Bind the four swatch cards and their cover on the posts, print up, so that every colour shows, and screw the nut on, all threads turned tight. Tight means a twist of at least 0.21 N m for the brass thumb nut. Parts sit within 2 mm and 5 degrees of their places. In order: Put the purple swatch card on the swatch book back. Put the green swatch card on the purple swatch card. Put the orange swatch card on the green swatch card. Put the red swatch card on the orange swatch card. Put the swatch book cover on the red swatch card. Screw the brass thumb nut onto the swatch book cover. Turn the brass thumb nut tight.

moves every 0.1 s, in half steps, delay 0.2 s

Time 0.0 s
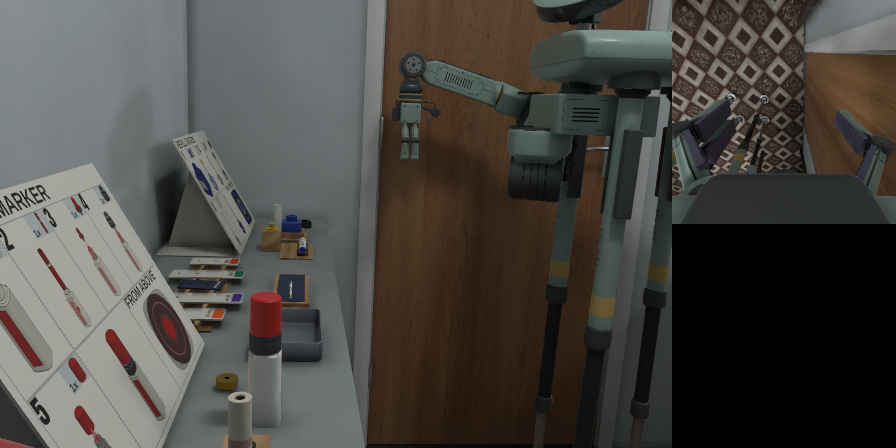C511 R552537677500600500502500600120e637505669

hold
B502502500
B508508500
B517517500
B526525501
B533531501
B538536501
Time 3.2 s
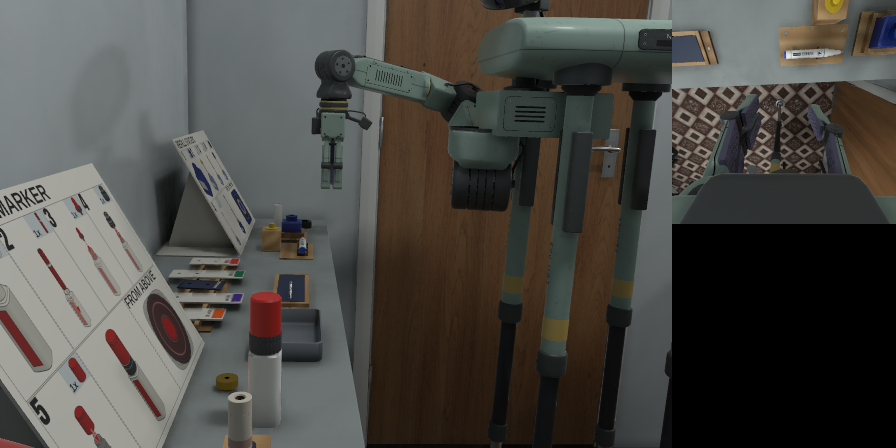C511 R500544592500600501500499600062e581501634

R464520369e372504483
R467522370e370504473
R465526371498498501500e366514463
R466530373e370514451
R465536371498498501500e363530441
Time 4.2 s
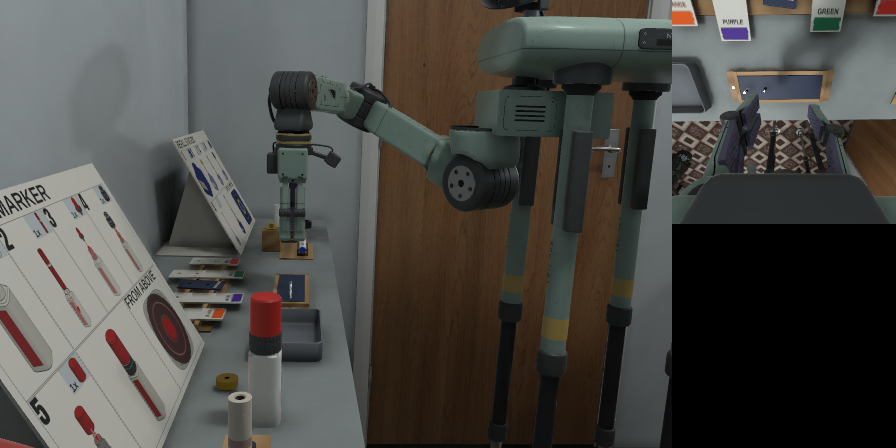C511 R484559527501600501496499600062e517503614

R487522449
R490514468
R494508487
R498502497498498501500
R500500500
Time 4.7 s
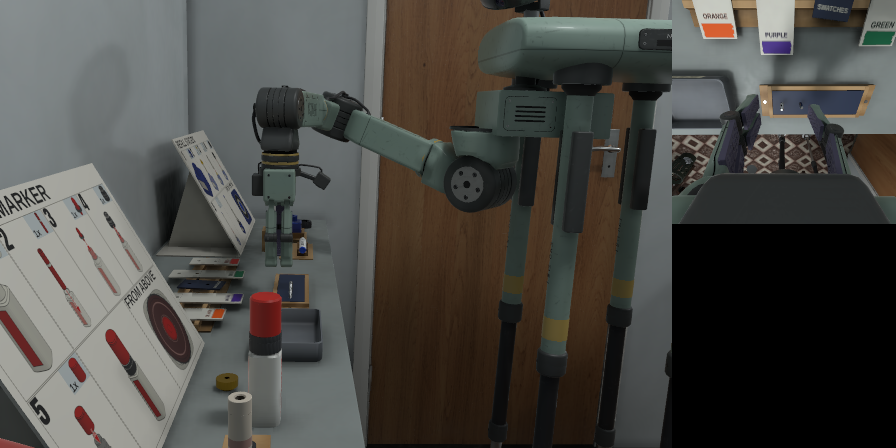C511 R480566513501600500495500600062e503509600

hold
hold
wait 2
R489502498
R474508498
R451514495
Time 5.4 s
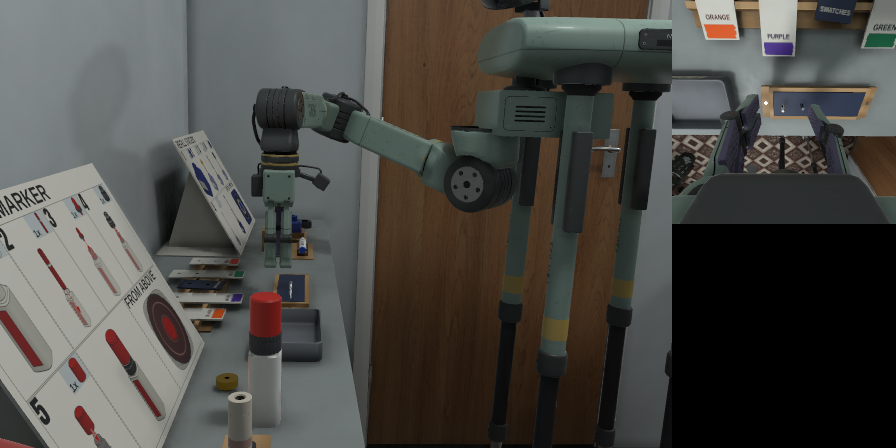C511 R479566512500600500495500600062e503509600

R429520492e480512475
R404522488e474516465
R393520486e470518455
R392514487e469518451
R403512489e473516453
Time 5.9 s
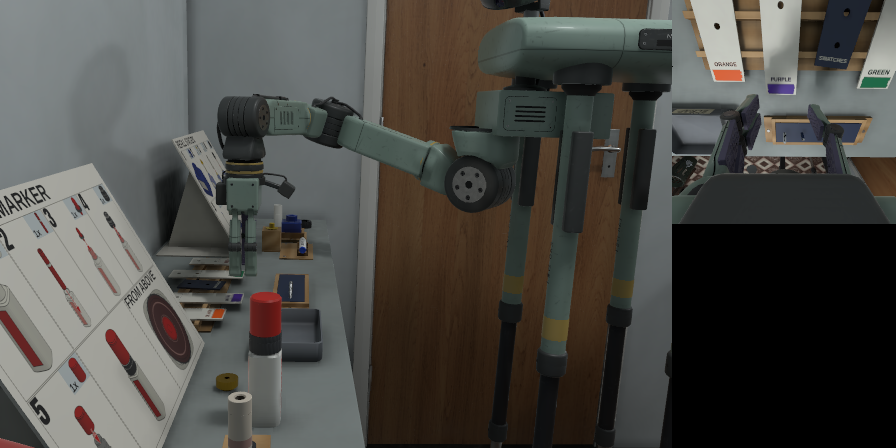C511 R462570510501600500495500600062e498512595

R424518491e480516463
R447528493
R471528496
R489522498
hold
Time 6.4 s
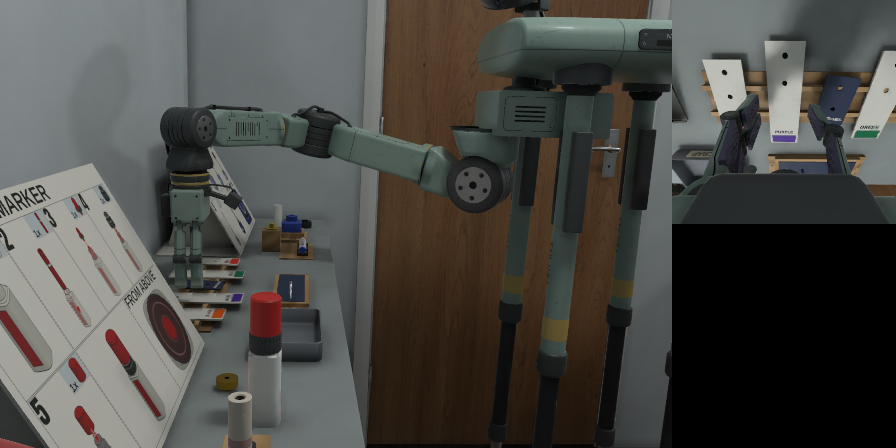C511 R442575508501600500495500600062e492517584

hold
hold
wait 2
R498512501500500500496
R498522501
R498526501
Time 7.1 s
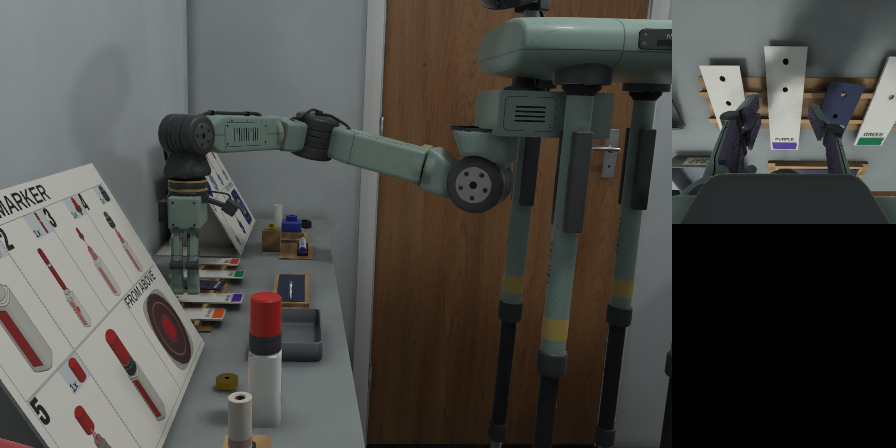C511 R442577508500600500495500600062e491519584

R500520500
R500514500
R498508501501500502486
hold
R500504500500500500500
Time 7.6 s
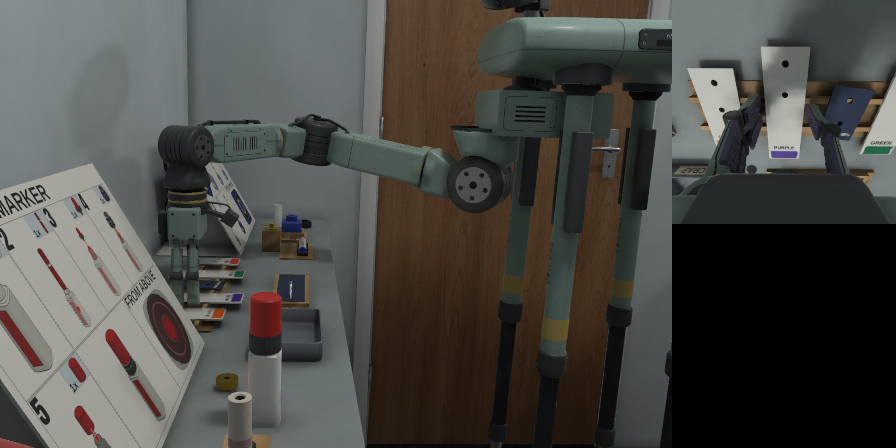C511 R441582508500600500495500600058e491522584

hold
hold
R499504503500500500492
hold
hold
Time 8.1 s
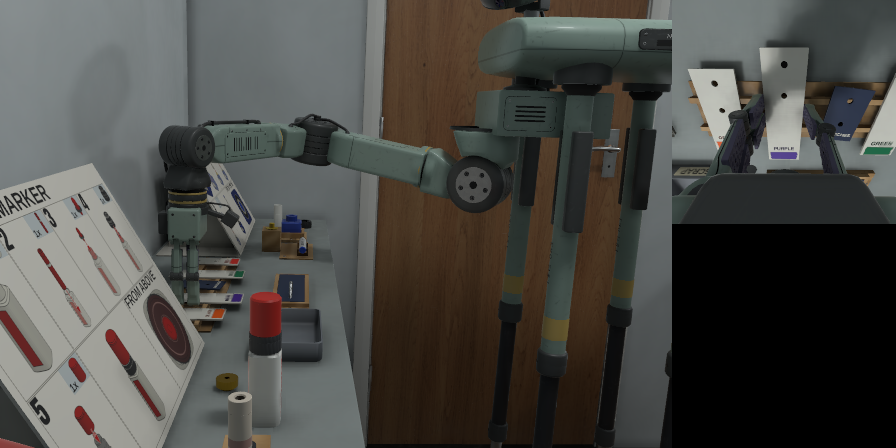C511 R441582508500600500494500600050e491522584

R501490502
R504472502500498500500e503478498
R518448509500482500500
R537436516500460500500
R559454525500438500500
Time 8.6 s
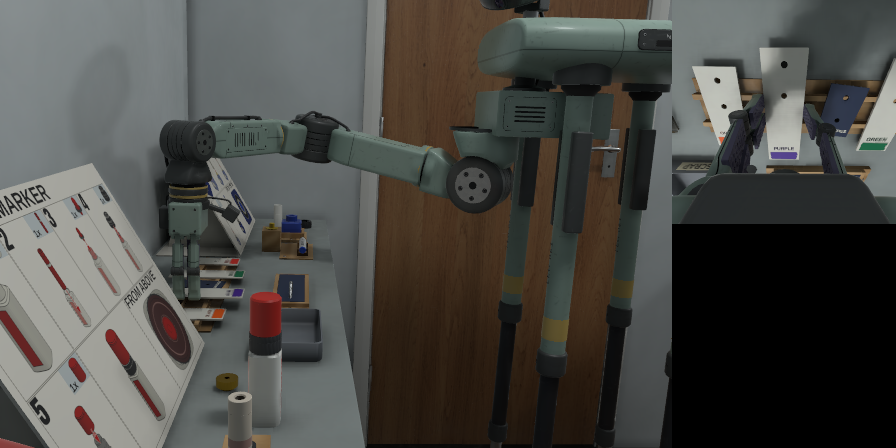C511 R443577509499600500490500599050e492518585

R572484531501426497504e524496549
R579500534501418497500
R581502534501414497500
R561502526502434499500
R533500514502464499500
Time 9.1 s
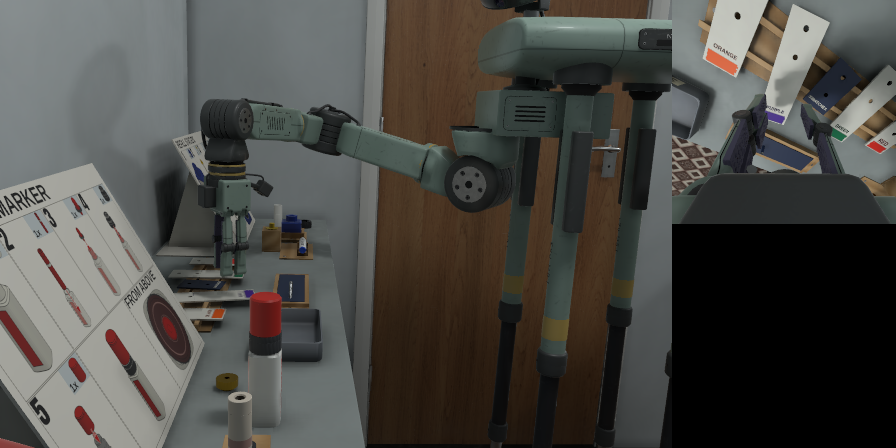C511 R458571515499600500438500578044e497517595

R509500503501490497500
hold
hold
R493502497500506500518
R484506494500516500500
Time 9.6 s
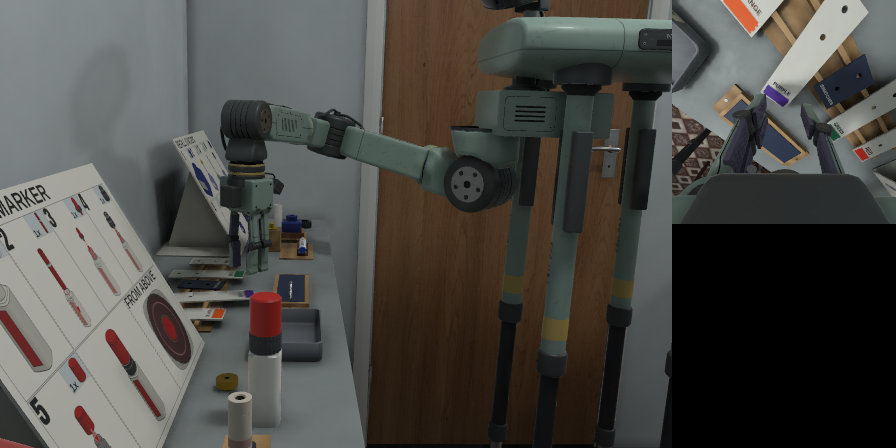C511 R465571518500600500421500562044e500519601

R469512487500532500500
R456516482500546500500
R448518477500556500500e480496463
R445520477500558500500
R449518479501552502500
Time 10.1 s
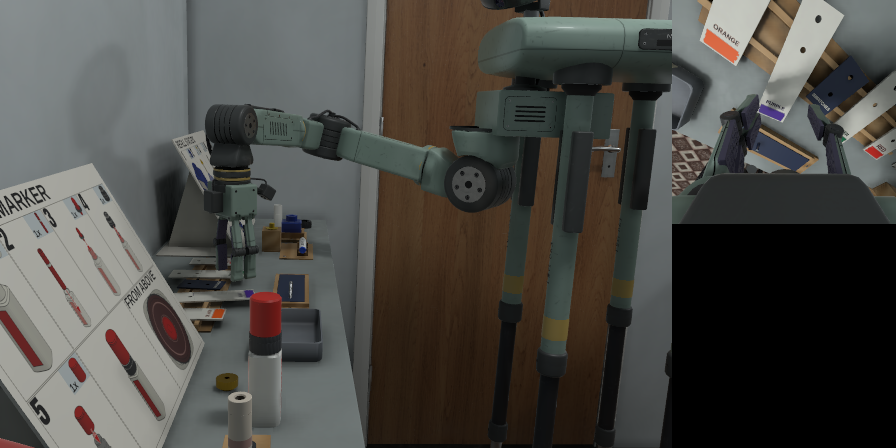C511 R457573515500600500440500580062e498520597

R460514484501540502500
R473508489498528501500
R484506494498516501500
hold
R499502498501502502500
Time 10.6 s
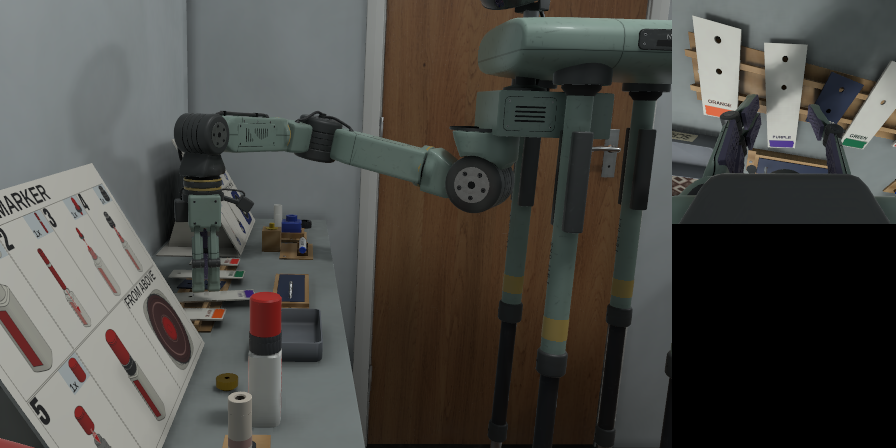C511 R447577511500600500473500596062e493520589

hold
R500500500500500500500
hold
hold
hold
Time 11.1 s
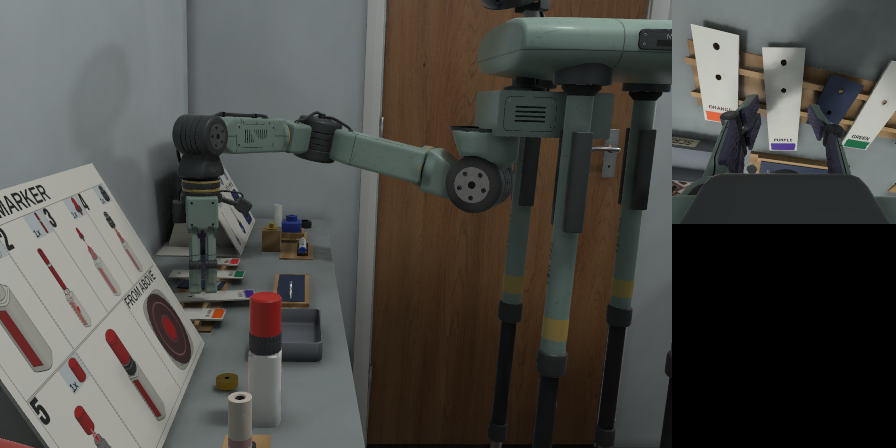C511 R446577511500600500475500597062e493521588

R500510500500500500495
R501522497
R501526497e499508503
R499520498e499502498
R498512501
R500508500500500500487
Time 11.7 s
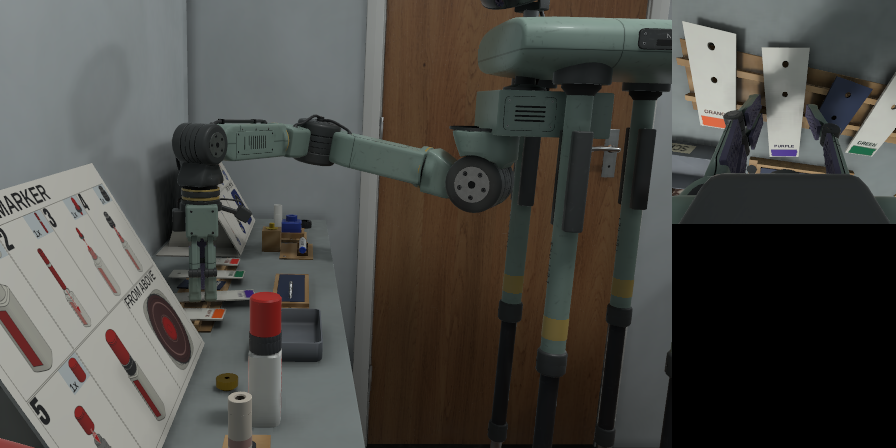C511 R447581510500600500475500597057e492522588

hold
hold
hold
hold
R499504503500500500492
